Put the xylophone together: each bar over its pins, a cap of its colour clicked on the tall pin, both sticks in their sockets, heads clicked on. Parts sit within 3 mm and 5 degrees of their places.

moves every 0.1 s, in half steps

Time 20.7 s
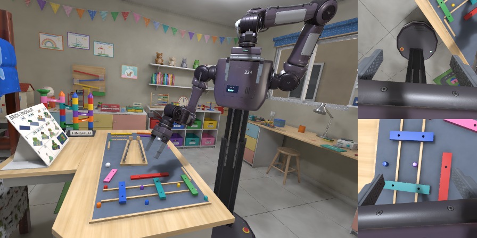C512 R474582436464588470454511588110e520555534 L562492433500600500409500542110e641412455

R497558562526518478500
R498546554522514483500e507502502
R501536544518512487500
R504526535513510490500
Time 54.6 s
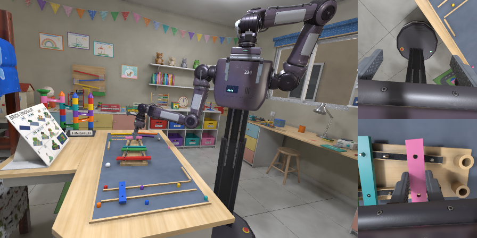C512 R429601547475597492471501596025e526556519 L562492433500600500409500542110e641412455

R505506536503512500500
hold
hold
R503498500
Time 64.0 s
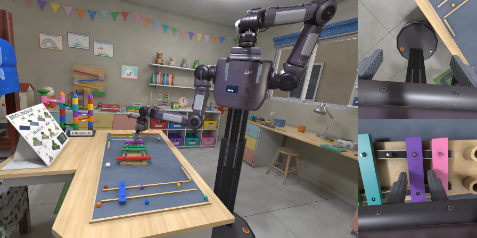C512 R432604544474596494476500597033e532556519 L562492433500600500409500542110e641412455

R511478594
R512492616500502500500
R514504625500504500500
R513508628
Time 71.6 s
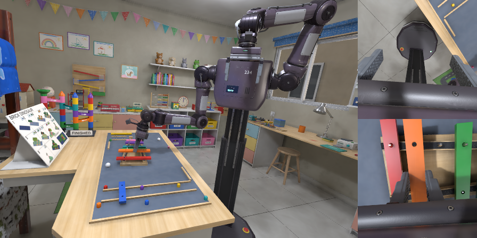C512 R444602491475597494477500597025e539557533 L562492433500600500409500542110e641412455

R500516500
R500520500
R503520500
R504522502
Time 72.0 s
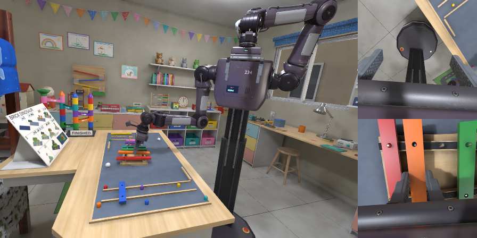C512 R444606490474596494477500597025e540557533 L562492433500600500409500542110e641412455

R501520502
R500510500
hold
R501500502
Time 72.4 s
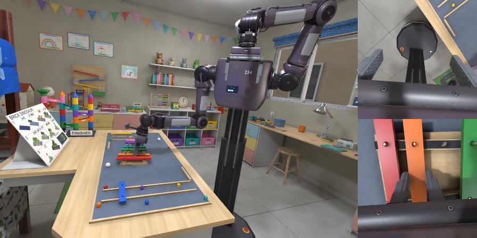C512 R444609490475597494477500597025e539557532 L562492433500600500409500542110e641412455

hold
R501500502500500500510
R501500502500500500508
hold
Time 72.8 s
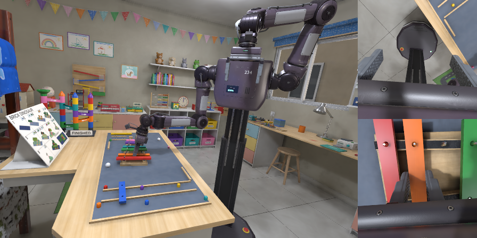C512 R443609491476597494477500597032e539557532 L562492433500600500409500542110e641412455

R501498502500500503500
R503494500
R503480500
R502466493500496500500
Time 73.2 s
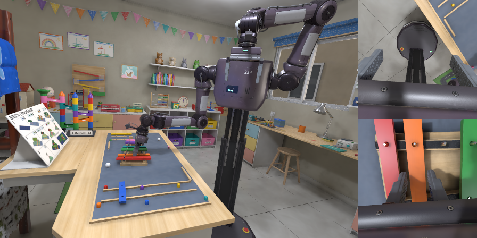C512 R443608490475597494477500597033e539557532 L562492433500600500409500542110e641412455

R504472459500478500500
R507484422500458500500
R509492403500446500500
R510496400500440500500
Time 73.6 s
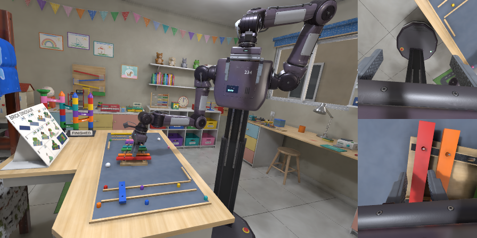C512 R444604476477597488451500587033e536557527 L562492433500600500409500542110e641412455

R511498399500438500500
R511500402498440501500
R511500402498440501500
R511498402500438500500
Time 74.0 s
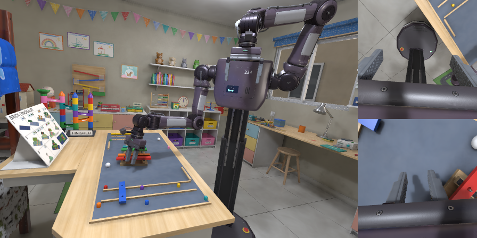C512 R446604454485597479417500555033e529556516 L562492433500600500409500542110e641412455

R511498402500438500500
R513498400499440498500
R514498402499440498500
R512498406498440501500
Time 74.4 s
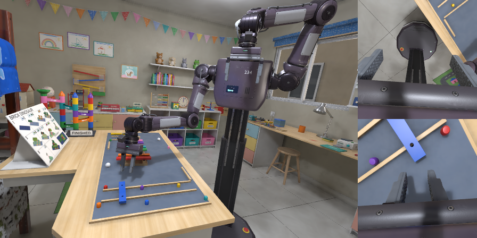C512 R449604431498597475401500511033e519551503 L562492433500600500409500542110e641412455

R511498409498442501500
R510498417500448500500
R508498441500462500500
R506498465498476501500
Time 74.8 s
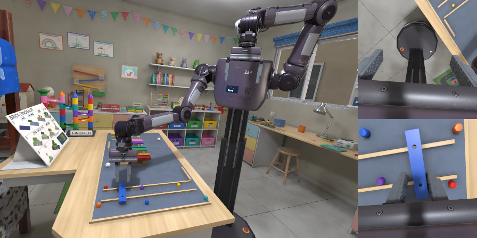C512 R450605413507597476404500473033e507541492 L562492433500600500409500542110e641412455

R506496485498488501500
hold
hold
hold
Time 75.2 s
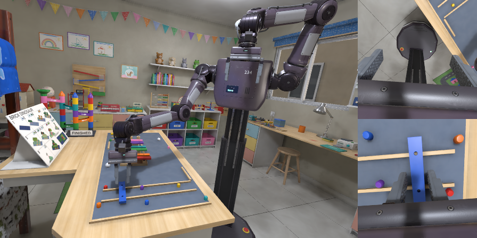C512 R451605411508597476405500468033e506539491 L562492433500600500409500542110e641412455

R501508502500500500507
R501520502
R502530503
R505536504500502500500
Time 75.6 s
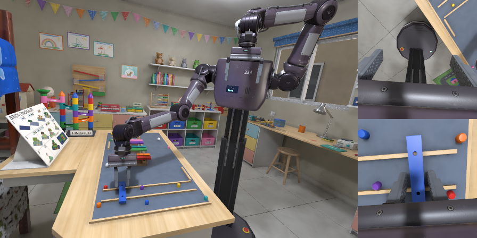C512 R450609411508597476405500467033e504539491 L562492433500600500409500542110e641412455

R505532504
R502522503
R501510502
hold
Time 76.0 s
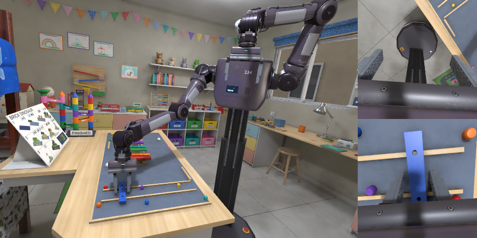C512 R451615412508597476405500468040e503538490 L562492433500600500409500542110e641412455

hold
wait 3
R506496501
hold
hold
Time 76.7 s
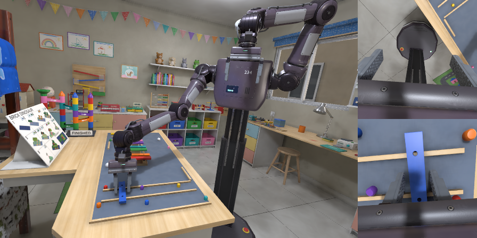C512 R451615411508597476405500468040e503538490 L562492433500600500409500542110e641412455

hold
R504496502500500500460
hold
hold
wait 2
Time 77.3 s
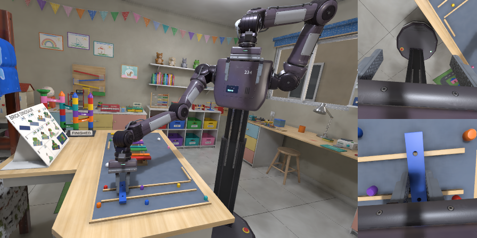C512 R451615412508597476405500468025e503538490 L562492433500600500409500542110e641412455

hold
R502488503
R502472503
R501456512500506500500
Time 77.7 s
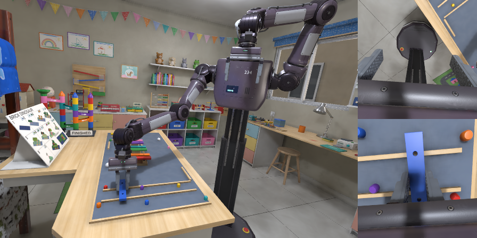C512 R451611412508597476405500469025e504539491 L562492433500600500409500542110e641412455

R498442534500520500500
R495448566500532500500
R489470601500542500500
R486488621499548498500
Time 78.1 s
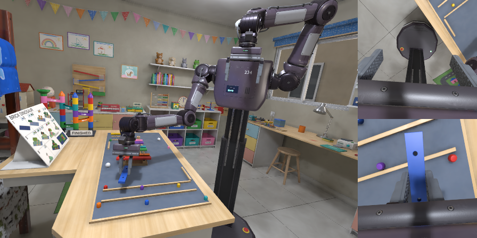C512 R448602429501597474400500495025e515548499 L562492433500600500409500542110e641412455

R482496626500550500500
R482500626502550499500
R484500625500550500500
R484498625500548500500
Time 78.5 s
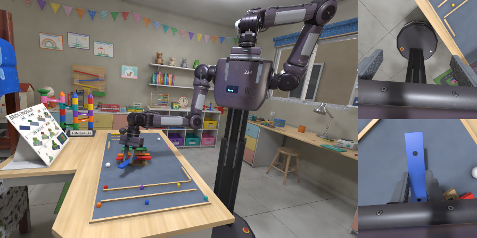C512 R444602457492596475405500532025e527554510 L562492433500600500409500542110e641412455

R485498626502548499500
R485498626502548499500
R484500625501548502500
R482498626501550502500
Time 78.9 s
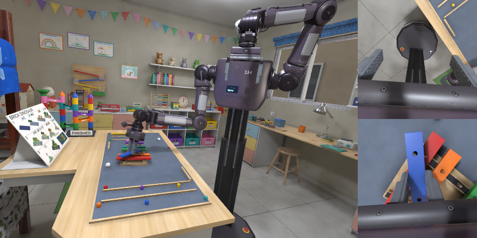C512 R440602484484597480424500565025e535556516 L562492433500600500409500542110e641412455

R483498628500550500500
R485498626500548500500
R485498626503548500500
R485498624503546500500
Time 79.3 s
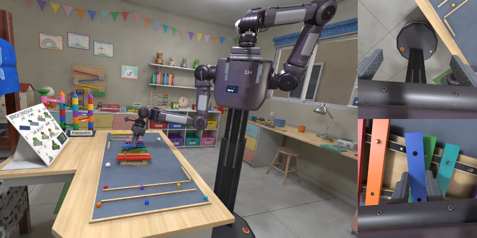C512 R436602512478597488453500588025e538557519 L562492433500600500409500542110e641412455

R486496618500544500500
R489498596500536500500
R494498565501526502500
R498496537501514502500
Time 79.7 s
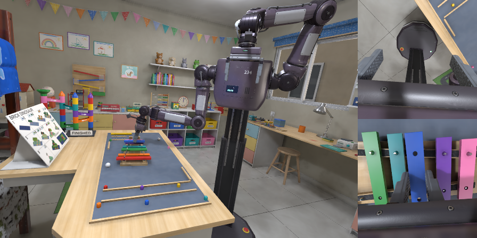C512 R434602531475597493476500597025e536557521 L562492433500600500409500542110e641412455

hold
hold
R502498499500500500500
hold
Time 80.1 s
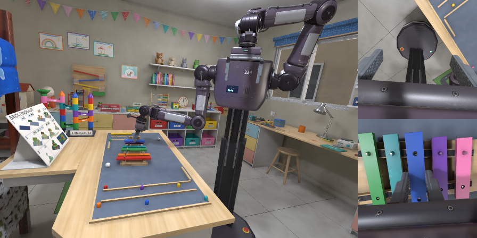C512 R434602531475597494476500597025e536557521 L562492433500600500409500542110e641412455

R503504500
R503512500
R503520500
R501522502
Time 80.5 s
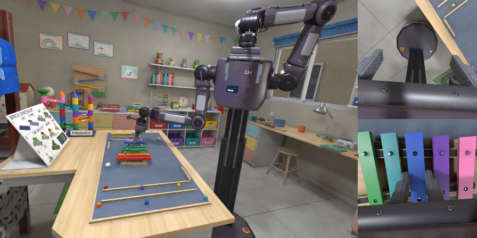C512 R434606531475597494476500597025e536557521 L562492433500600500409500542110e641412455

R501520502
R503518500
R503512500
R503504500
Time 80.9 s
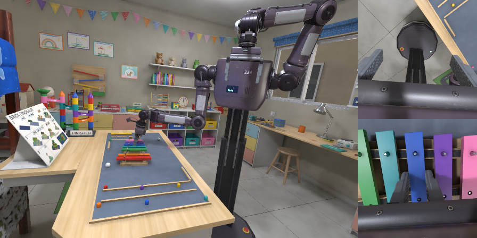C512 R433609531475597494476500597025e537557522 L562492433500600500409500542110e641412455

R503500500
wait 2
R503498500500500500510
R503498500498500501508
hold
R501498502501500502500
